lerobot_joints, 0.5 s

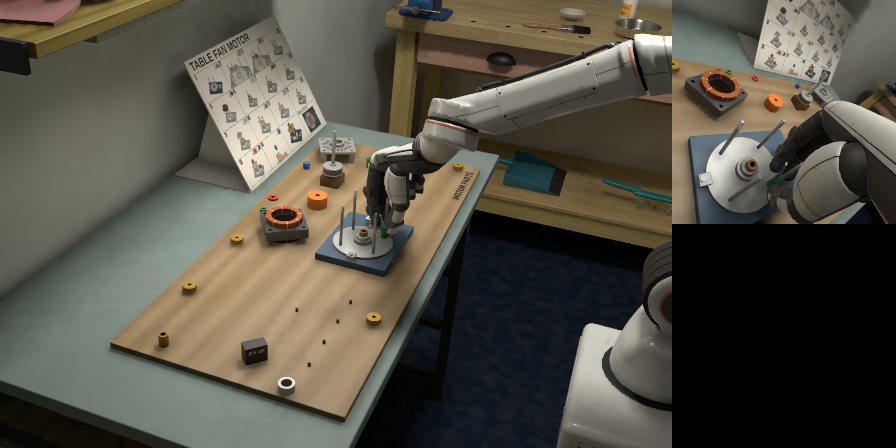R joints -3 -5 124 -58 48 64, 566 -69 69, 4 -4 -100, 71 -70 5, 15, tips 21 49 177, 34 84 178, 9 85 178, -14 57 90, -30 54 81. Torso joints 335. Base. Camera 213 1103 766, 31 -81 -50, -92 -38 4
{"j1.pos": -2.7, "j2.pos": -5.4, "j3.pos": 123.6, "j4.pos": -58.0, "j5.pos": 48.4, "j6.pos": 64.1, "grip.pos": 11, "thumb_x.pos": 21.1, "thumb_y.pos": 48.7, "thumb_z.pos": 176.6, "index_x.pos": 33.9, "index_y.pos": 84.3, "index_z.pos": 177.5, "middle_x.pos": 8.7, "middle_y.pos": 84.8, "middle_z.pos": 177.7, "ring_x.pos": -13.7, "ring_y.pos": 57.2, "ring_z.pos": 89.8, "little_x.pos": -30.1, "little_y.pos": 54.3, "little_z.pos": 81.5, "t1.pos": 335.2, "forward.pos": 0.0, "left.pos": 0.0, "turn_left.pos": 0.0}

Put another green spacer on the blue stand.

{"j1.pos": -2.3, "j2.pos": -8.7, "j3.pos": 117.1, "j4.pos": -53.8, "j5.pos": 56.8, "j6.pos": 52.1, "grip.pos": 12, "thumb_x.pos": 21.2, "thumb_y.pos": 48.5, "thumb_z.pos": 176.6, "index_x.pos": 33.8, "index_y.pos": 84.6, "index_z.pos": 177.7, "middle_x.pos": 8.7, "middle_y.pos": 85.2, "middle_z.pos": 177.7, "ring_x.pos": -13.7, "ring_y.pos": 57.2, "ring_z.pos": 92.7, "little_x.pos": -30.0, "little_y.pos": 55.3, "little_z.pos": 83.9, "t1.pos": 335.2, "forward.pos": -0.2, "left.pos": -0.2, "turn_left.pos": 0.0}
